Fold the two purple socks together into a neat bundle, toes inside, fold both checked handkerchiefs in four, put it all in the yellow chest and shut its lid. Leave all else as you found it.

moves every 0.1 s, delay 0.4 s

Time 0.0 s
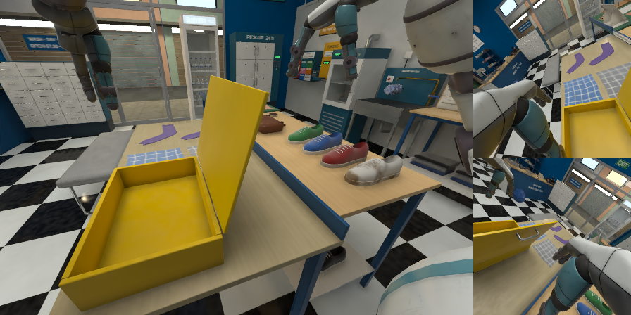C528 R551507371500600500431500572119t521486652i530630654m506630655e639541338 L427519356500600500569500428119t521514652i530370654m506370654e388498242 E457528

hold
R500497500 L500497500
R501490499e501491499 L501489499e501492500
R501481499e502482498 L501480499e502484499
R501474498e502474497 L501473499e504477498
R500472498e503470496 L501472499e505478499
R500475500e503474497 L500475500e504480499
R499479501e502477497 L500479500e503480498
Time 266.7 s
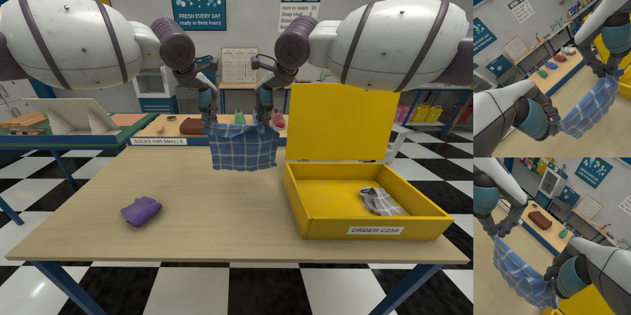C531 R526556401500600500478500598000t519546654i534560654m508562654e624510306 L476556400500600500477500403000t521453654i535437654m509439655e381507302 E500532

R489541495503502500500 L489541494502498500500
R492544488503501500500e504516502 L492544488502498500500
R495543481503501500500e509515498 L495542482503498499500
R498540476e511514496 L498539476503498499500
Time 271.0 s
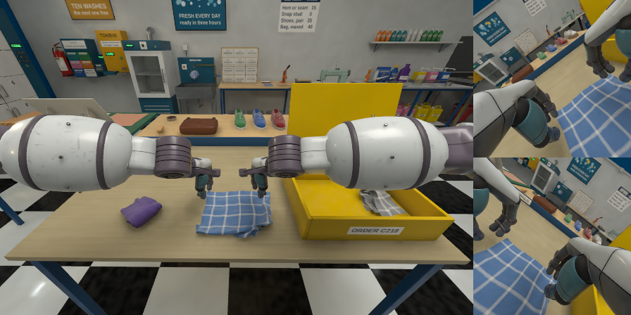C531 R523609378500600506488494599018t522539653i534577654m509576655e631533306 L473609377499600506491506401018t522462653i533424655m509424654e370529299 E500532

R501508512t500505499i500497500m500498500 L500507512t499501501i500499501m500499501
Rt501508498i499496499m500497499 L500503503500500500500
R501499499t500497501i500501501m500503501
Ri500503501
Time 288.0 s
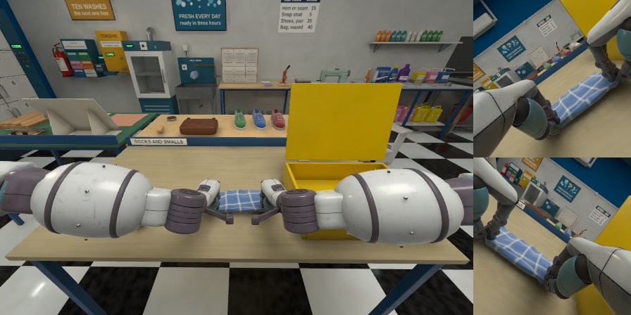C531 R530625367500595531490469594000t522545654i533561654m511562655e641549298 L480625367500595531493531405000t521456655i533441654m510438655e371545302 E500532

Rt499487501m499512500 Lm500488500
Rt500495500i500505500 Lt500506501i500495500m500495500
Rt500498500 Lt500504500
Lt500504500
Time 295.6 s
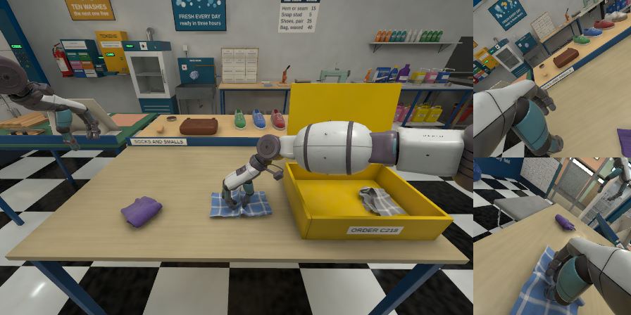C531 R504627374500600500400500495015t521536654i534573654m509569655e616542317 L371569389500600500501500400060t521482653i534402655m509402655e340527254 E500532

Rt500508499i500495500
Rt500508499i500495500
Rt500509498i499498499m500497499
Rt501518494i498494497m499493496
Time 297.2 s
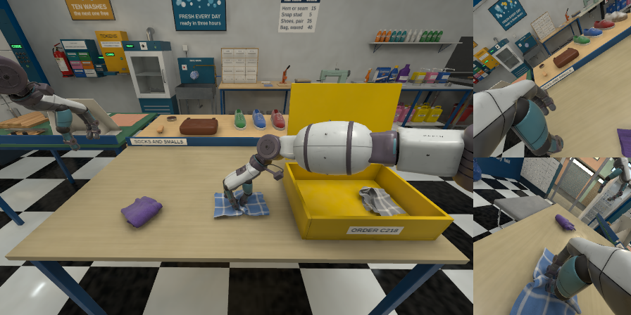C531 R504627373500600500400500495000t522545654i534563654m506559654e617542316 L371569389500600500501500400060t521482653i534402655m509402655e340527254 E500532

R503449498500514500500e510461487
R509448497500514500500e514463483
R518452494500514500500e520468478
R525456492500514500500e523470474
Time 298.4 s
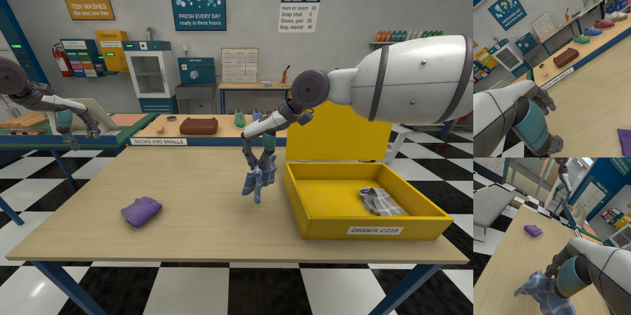C531 R520577368499600500409499541000t523547654i535564655m508560654e635507295 L371569389500600500501500400060t521482653i534402655m509402655e340527254 E500532

hold
R499500501500500500500
hold
hold
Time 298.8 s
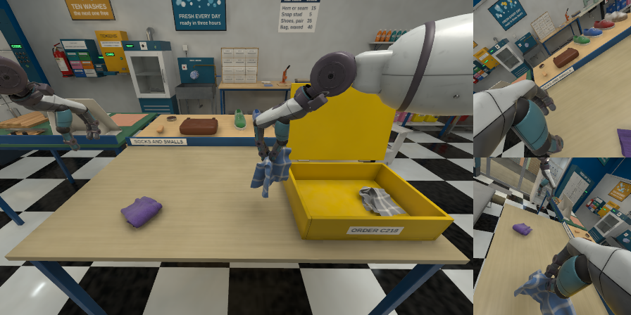C531 R526569366499600500417499556000t523547654i535564655m508560654e641505288 L371569389500600500501500400060t521482653i534402655m509402655e340527254 E500532

hold
hold
hold
hold
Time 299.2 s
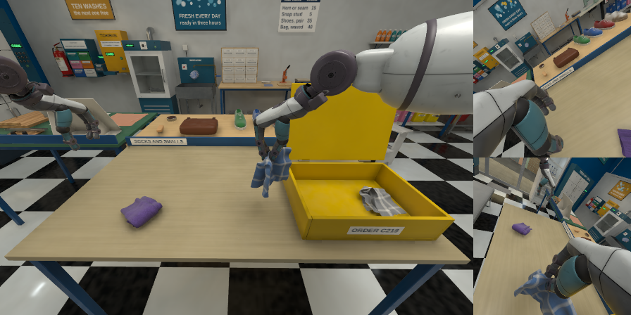C531 R526569366500600500417500556000t523547654i535564655m508560654e641505288 L371569389500600500501500400060t521482653i534402655m509402655e340527254 E500532

hold
hold
R511500499500508500500e510508493
R524499498500516500500e518512485
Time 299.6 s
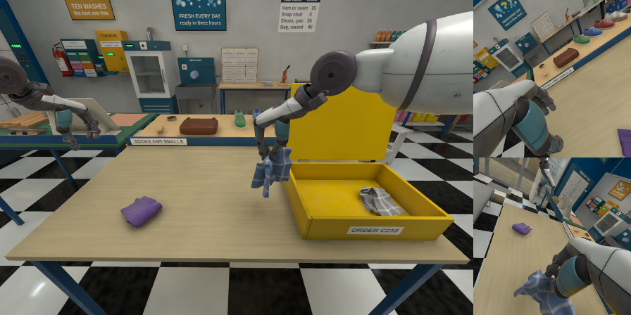C531 R526569366500600500417500556000t523547654i535564655m508560654e641505288 L371569389500600500501500400060t521482653i534402655m509402655e340527254 E500532

R537499496500519500500e525519478
R544498495500519500500
R549499495500520500500e527519470
R550497496501520500500e526521469
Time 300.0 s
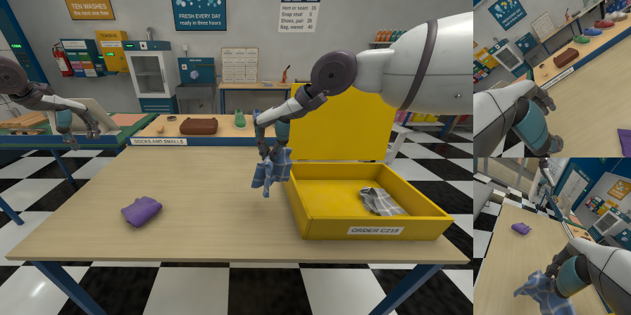C531 R528569366500600500419500559000t523547654i535564655m508560654e642506287 L371569389500600500501500400060t521482653i534402655m509402655e340527254 E500532

R551499496500520500500e524518468
R552499495500519500500
R552499493500519499500e520520469
R549503490500519499500
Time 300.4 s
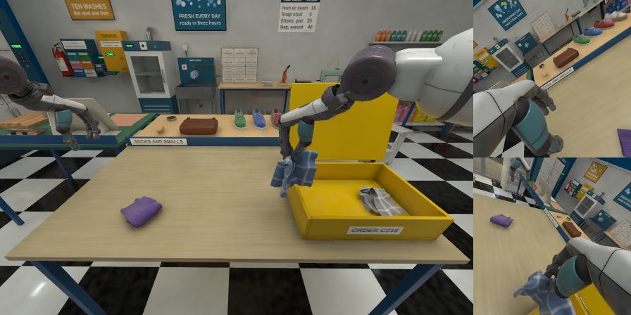C531 R545568364499600500439500579000t523547654i535564655m508560654e653514276 L371569389500600500501500400060t521482653i534402655m509402655e340527254 E500532

R536519488499520499500
R522536487500519499500
R509547487500518499500
R502549487500515499500e502510498
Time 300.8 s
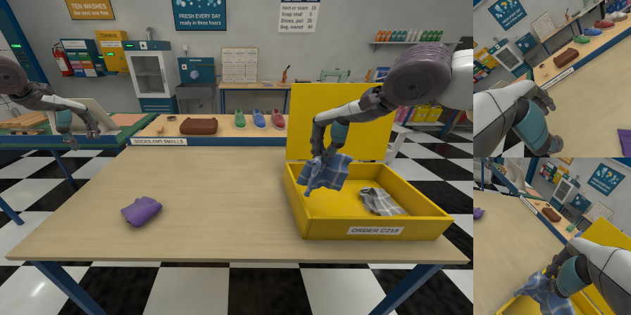C531 R569568362499600500467499594000t523547654i535564655m508560654e665524259 L371569389500600500501500400060t521482653i534402655m509402655e340527254 E500532

R499544488500509499500
R499538491
R499531503498501500500
R500526516497500500500
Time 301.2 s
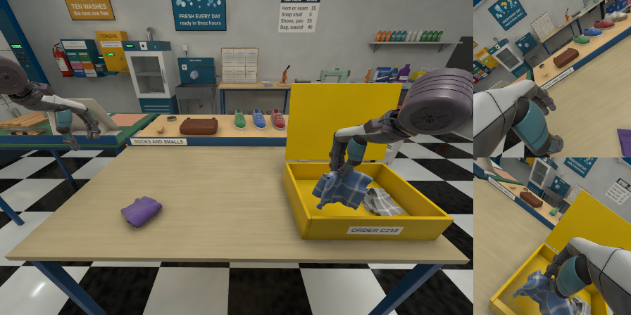C531 R578580357499600500491499600000t523547654i535564655m508560654e668530255 L371569389500600500501500400060t521482653i534402655m509402655e340527254 E500532

R499524524496500500500
R499525526496500500500e490499524
R500524526497500500500e489497523
R500523527498500500500
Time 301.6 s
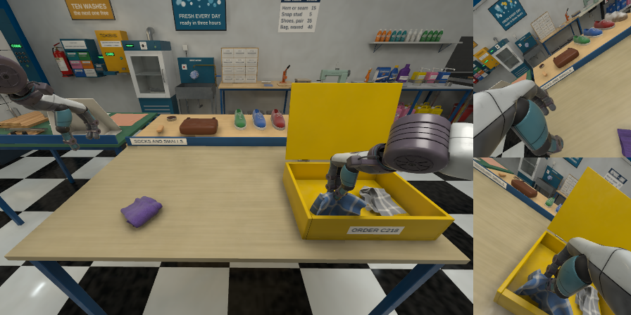C531 R577597356499600499499501600000t523547654i535564655m508560654e667533258 L371569389500600500501500400060t521482653i534402655m509402655e340527254 E500532

R500522527497500500500
R499519529497500500500
R500521528497500500500
R500520528498500500500
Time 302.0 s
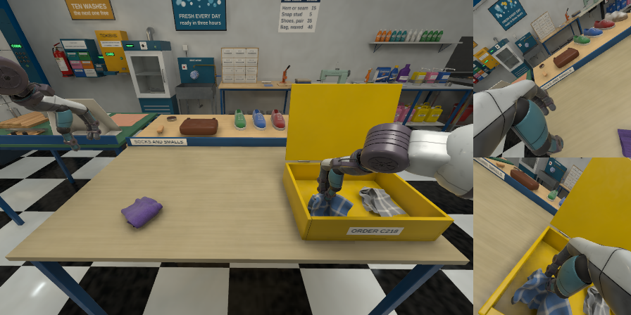C531 R577607364499600494499506600000t523547654i535564655m508560654e664533265 L371569389500600500501500400060t521482653i534402655m509402655e340527254 E500532

R500517527498500500500e485500523
R500514524497500500500
R500510520497500500500
R500510514497500500500i496488495
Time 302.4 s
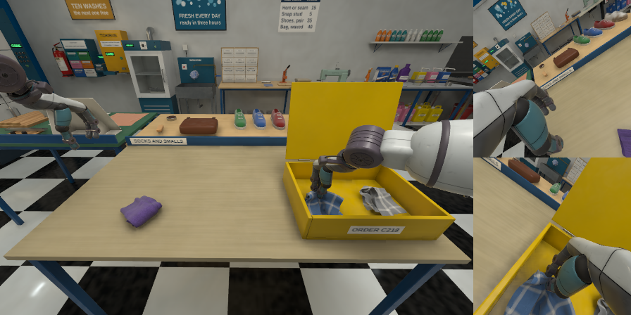C531 R577615376499599489499511599000t523547654i535564655m508560654e658533276 L371568389500600500501500400060t521482653i534402655m509402655e340527254 E500532

Rt500515494i497495498m500498497
R500501502t499498498i500512501m501512499
R500499500t498487500i500518500m501523502
Rt498483501i499516500m500521501
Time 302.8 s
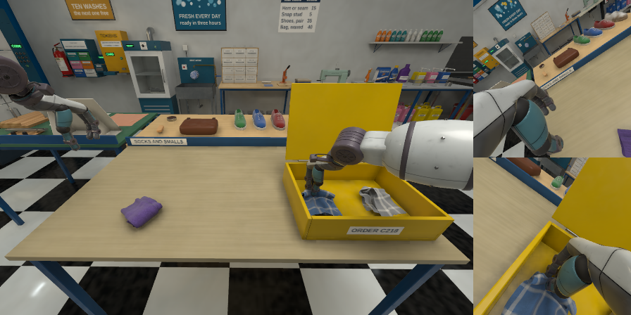C531 R577622386499599484499516599000t523547654i535564655m508560654e652535285 L371569389500600500501500400060t521482653i534402655m509402655e340527254 E500532

Ri499510499m500512500
Rt500495500m500503499
Ri500501500
hold
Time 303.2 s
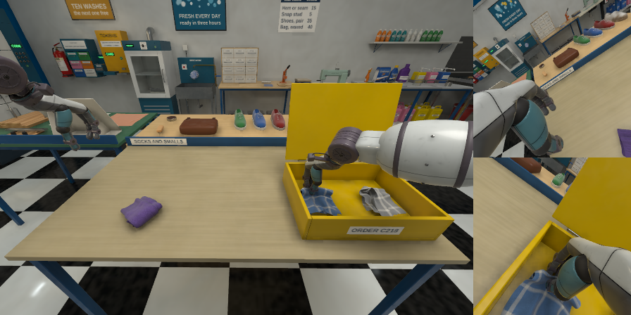C531 R577623388499598483499517598008t522545652i534574655m509572654e650535286 L371569389500600500501500400060t521482653i534402655m509402655e340527254 E500532

hold
hold
hold
hold
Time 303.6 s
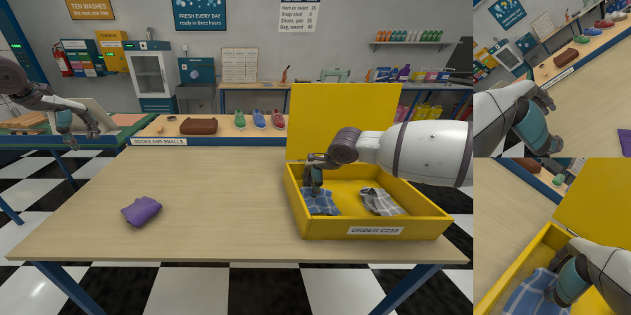C531 R577623388499598483499517598031t522533653i533584655m509584654e650535286 L371569389500600500501500400060t521482653i534402655m509402655e340527254 E500532

R501499500
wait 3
R500493508
R500483514
R499467510
R500455500t500498500i500502499m500502500e502482494
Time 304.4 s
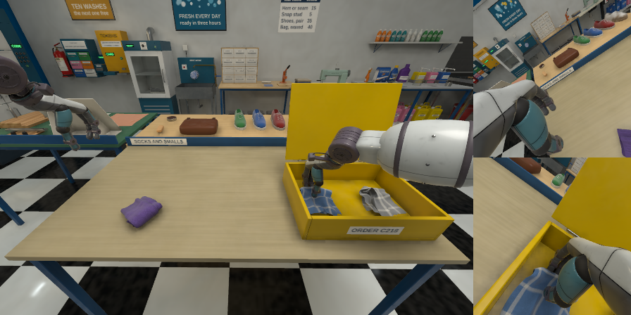C531 R577623388499599483499517599031t521533653i533584655m509584654e651535286 L371569389500600500501500400060t521482653i534402655m509402655e340527254 E500532

R503447491502500500500t500494500i500505499m500505500e508478485
R509447486504500499500t500493500i500507500m500507500
R525459483504500500500
R541473483504500500500
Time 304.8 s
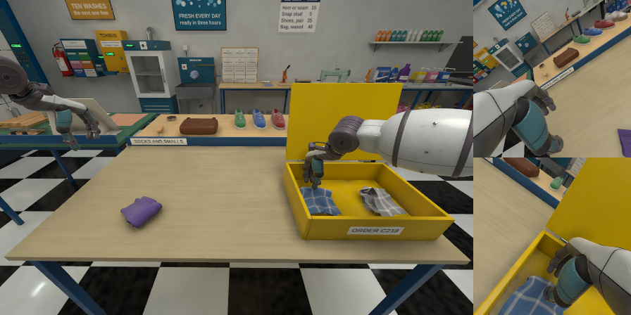C531 R577614391499598483499517598031t521533653i533584655m509584654e649533287 L371569389500600500501500400060t521482653i534402655m509402655e340527254 E500532

R553485484504500500500e527508456
R555491485504500500500e525508455
R553493487504500500500e521511459
R547494488504500500500e518510461
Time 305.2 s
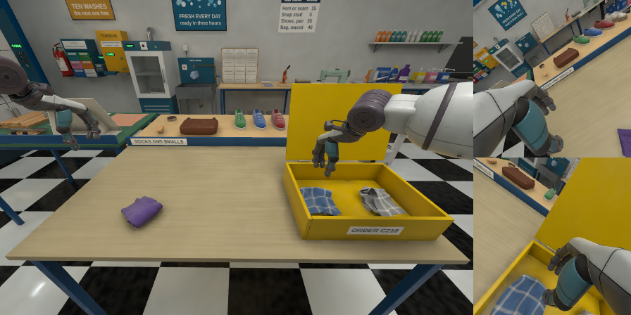C531 R584594386500599488499512599044t521526653i533590655m509591654e655527279 L371569389500600500501500400060t521482653i534402655m509402655e340527254 E500532

R538496490504500500500
R529496492504500500500
R516499496503500500500
hold
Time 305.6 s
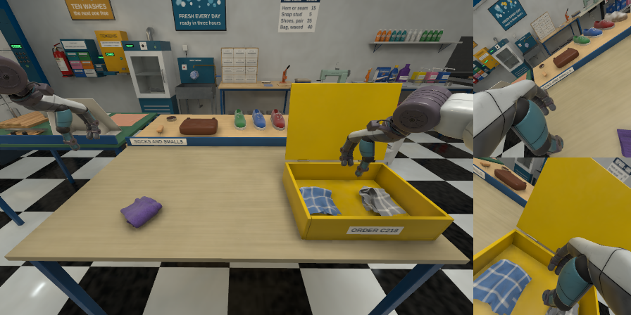C531 R606590380500600495498505600045t521526653i533591655m509591654e665530261 L371569389500600500501500400060t521482653i534402655m509402655e340527254 E500532

hold
hold
hold
hold
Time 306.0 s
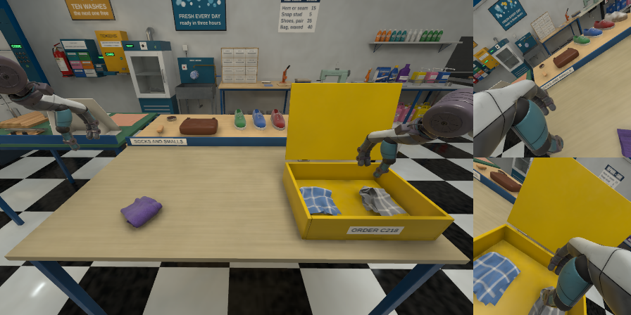C531 R616589378499600500498500600045t521526653i533591655m509591654e670534250 L371569389500600500501500400060t521482653i534402655m509402655e340527254 E500532

R503508497500502500500t500503500i500497500m500497500
R505518494500503500500i500499500m500499500
R508526492500504500500t501510499i500496499m500496499
R509529492500504500500t500501500i500498500m500498500
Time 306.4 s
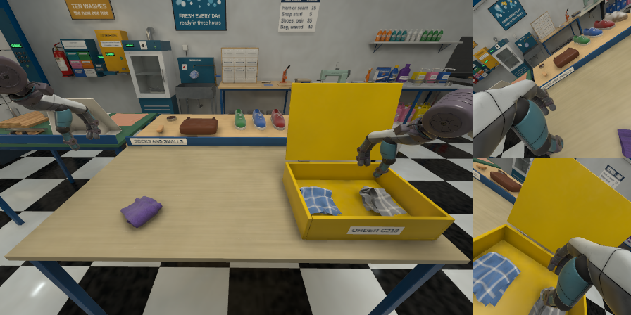C531 R616589378500600500498500600045t521526653i533591655m509591654e670534250 L371569389500600500501500400060t521482653i534402655m509402655e340527254 E500532

R509532491500504500500t500503500i500497500
R508532492500504500500t500508498i500495499m500496499
R507533493500504500500t499498500i500501500m500500501e501506495
R505534495500504500500m500501501e502504498
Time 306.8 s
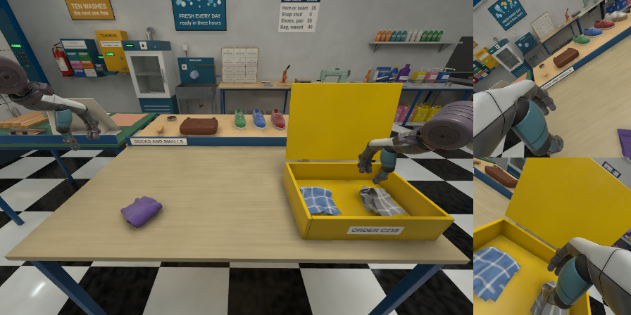C531 R619598375500600500504500600035t522532653i533587654m509588654e671537247 L371569389500600500501500400060t521482653i534402655m509402655e340527254 E500532

R503533497500504500500e500503502
R501532499500504500500t500497501
R500527500500504500500
R500522500500504500500
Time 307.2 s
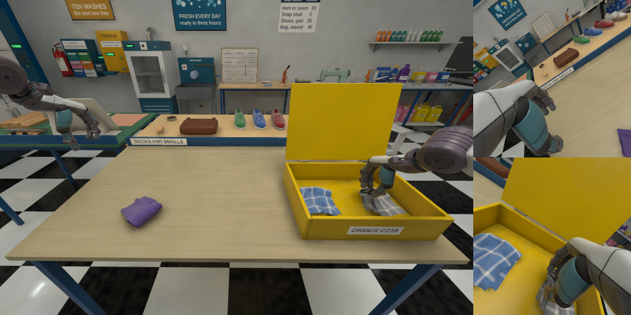C531 R622610372500600500509500600032t521533652i533585654m509586654e672540245 L371569389500600500501500400060t521482653i534402655m509402655e340527254 E500532

R500517500501504500500
R500511500501504500500
R500508499
Rt501504500i500497500m500496500
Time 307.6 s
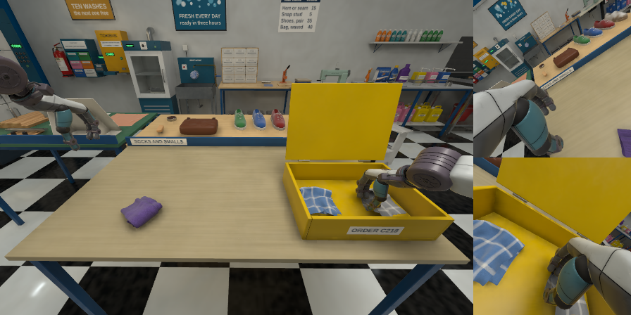C531 R622624372499600500515500599039t521529653i533587654m509587655e671542247 L371569389500600500501500400060t521482653i534402655m509402655e340527254 E500532

Rt502505500i500496500m500495500
Ri500496500m500495500
Rt502505500i500496500m500495500
Rt502506500i500496500m500495500
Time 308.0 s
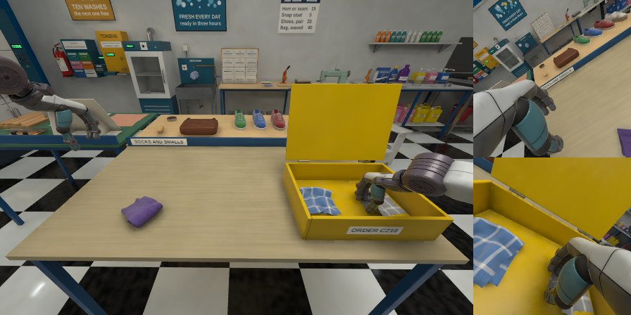C531 R622625372499600500519500598038t520529653i533587654m509587654e671542248 L371569389500600500501500400060t521482653i534402655m509402655e340527255 E500532

Ri500496500m500495500
R501508501t502507500i500496500m500495500
Rt502507500i500496500m500495500
Rt502508499i500496500m500495500
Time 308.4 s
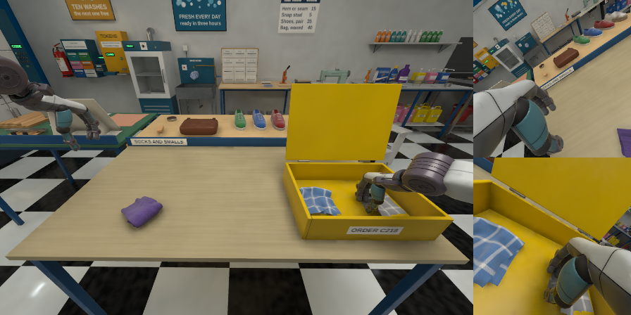C531 R622625372499600500519500598031t520530653i533582654m509582655e671542248 L371569389500600500501500400060t521482653i534402655m509402655e340527255 E500532

Rt502510499i500496500m500494500
Ri500496500m500494500
Rt502510499i500495500m500494500
Rt502512499i500495500m500494499
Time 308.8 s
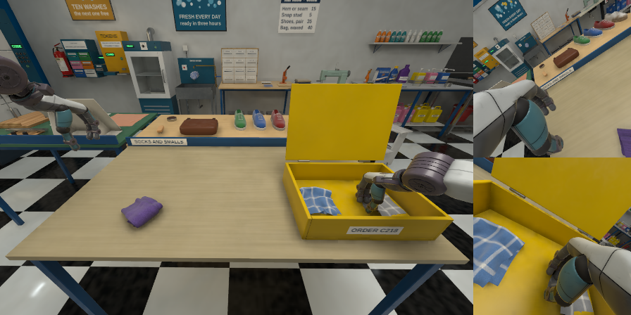C531 R622625372499600500519501598025t520531654i533577654m509576655e671542248 L371569389500600500501500400060t521482653i534402655m509402655e340527255 E500532

Ri500495500m500497499
Rt502513499i500495500m500500499
Rt502514498i500495500
Rt502515498i500495500
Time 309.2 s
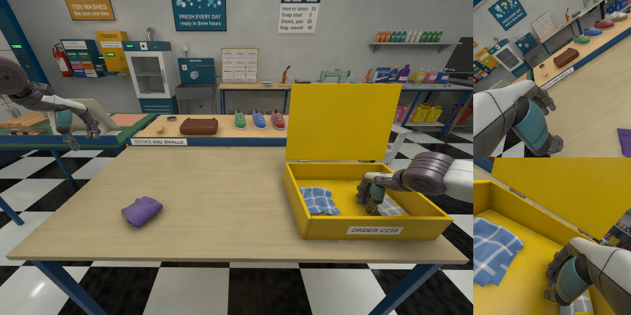C531 R622625372499600500519500598019t520532655i533571655m510571655e671542248 L371569389500600500501500400060t521482653i534402655m509402655e340527255 E500532

Rt502516498i500494499
Rt502516498
Rt502517498
Rt502519497
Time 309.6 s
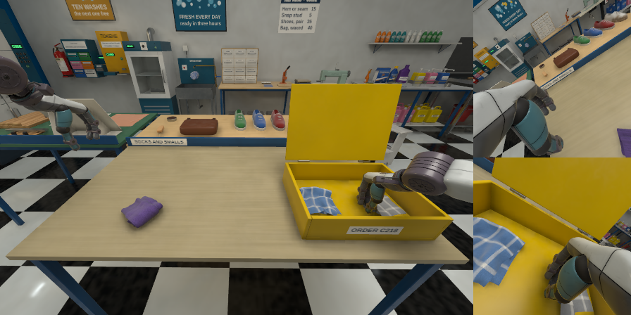C531 R622625372499600499519501598013t519534655i534565655m510570654e671542249 L371569389500600500501500400060t521482653i534402655m509402655e340527255 E500532

Rt502520497
Rt503521496m499498500
Rt504529492i498495498m499494498
Rt505538488i497491497m499490496
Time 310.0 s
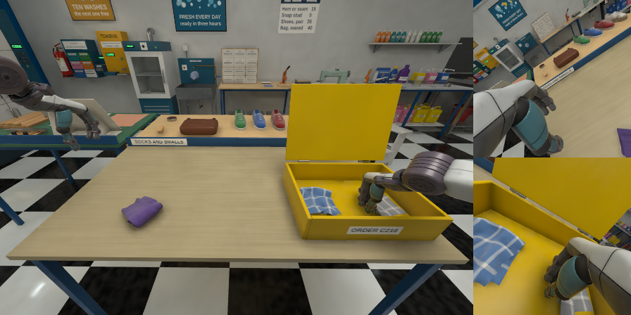C531 R622624372499600499519501598009t519535656i534560654m510570654e671542249 L371569389500600500501500400060t521482653i534402655m509402655e340527255 E500532

Rt505537487i497491496m499490495
Rt504528489
Rt504528489
hold
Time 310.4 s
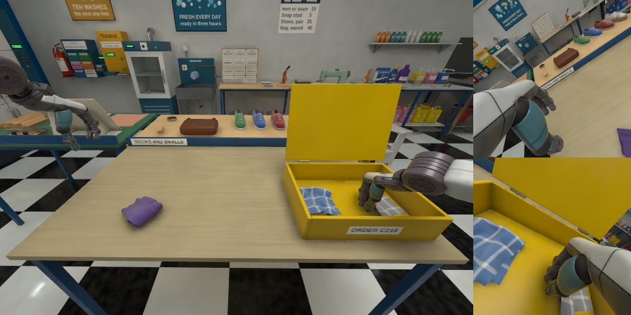C531 R622625372499600499519501598000t520547655i533558653m509567654e671542249 L371569389500600500501500400060t521482653i534402655m509402655e340527255 E500532

hold
R502500503
R502490503
R502475502501499499500
R500463499500498500500
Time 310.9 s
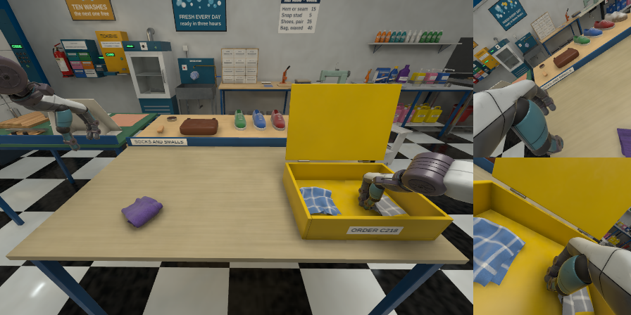C531 R622625372499600500519500598000t520549654i532558653m508565652e671542248 L371569389500600500501500400060t521482653i534402655m509402655e340527255 E500532

R499454498500498500500e502490493 Le500501500
R499450499500498500500e501489495
R499448501e500490497
R500449501500499500500e499490499
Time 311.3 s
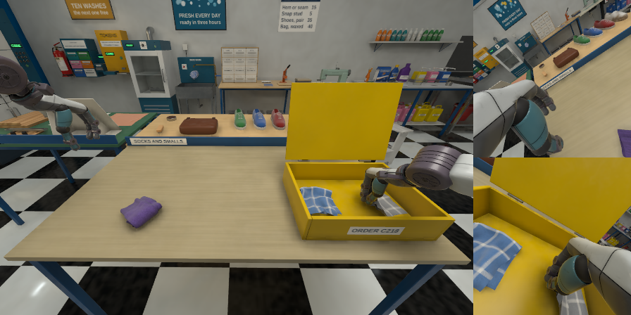C531 R622618372500600500518500598000t520551654i533559654m508565653e671542246 L371569389500600500501500400060t521482653i534402655m509402655e340527253 E500532

R500448501500498500500
R499448500
R498448500499499500500
R496448500499499500500i497489496
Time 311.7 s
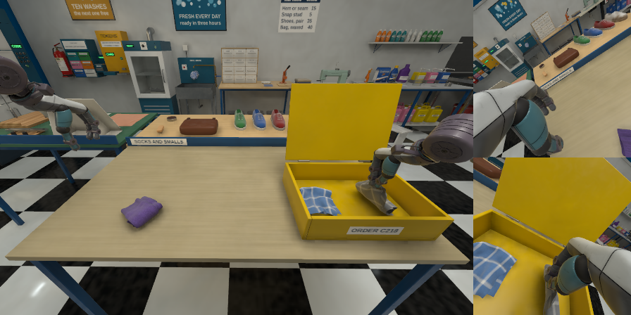C531 R622598372499600501516500599000t520551654i533559654m508565653e672538244 L371569389500600500501500400060t521482653i534402655m509402655e340527254 E500532

R493450500499498500500e496484508
R488451500e495487512
R480453500500498500500t503508498i500500499m500501501
R474457500
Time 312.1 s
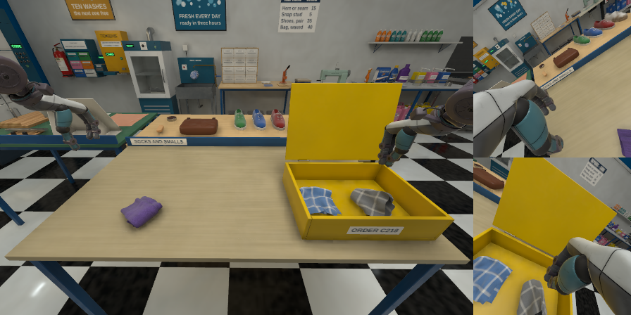C531 R621576372499600501514499599000t520553653i533560654m508564652e672534244 L371569389500600500501500400060t521482653i534402655m509402655e340527254 E500532

R468459500500499499500t503509497
R464464500499499499500t503511496i499496498m500498499
R460467500499498500500t502508497i499497499m500498500e487486527
R458470500t501503499i500499500m500501501
